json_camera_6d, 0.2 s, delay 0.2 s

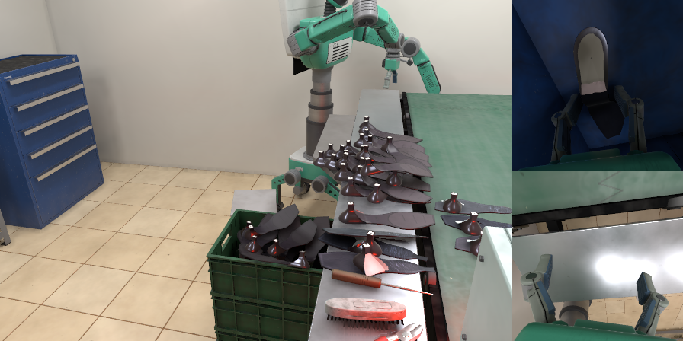R 671 -424 2087, 4 91 41, -56 36 -74, 116. L 1048 -210 2485, 4 91 41, -33 40 -86, 52. Base. Camera 1368, -4 -91 -41
{"right": {"position": [0.671, -0.424, 2.087], "rotation": [0.825, 0.204, -0.527, -0.564, 0.360, -0.743], "gripper": 0.116}, "left": {"position": [1.048, -0.210, 2.485], "rotation": [0.944, 0.099, -0.314, -0.327, 0.399, -0.857], "gripper": 0.052}, "base": [0.000, 0.000, 0.000]}

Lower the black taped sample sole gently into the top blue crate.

{"right": {"position": [0.670, -0.424, 2.087], "rotation": [0.825, 0.203, -0.527, -0.564, 0.360, -0.743], "gripper": 0.116}, "left": {"position": [1.046, -0.267, 2.460], "rotation": [0.944, 0.097, -0.315, -0.327, 0.401, -0.856], "gripper": 0.052}, "base": [0.000, 0.000, 0.000]}
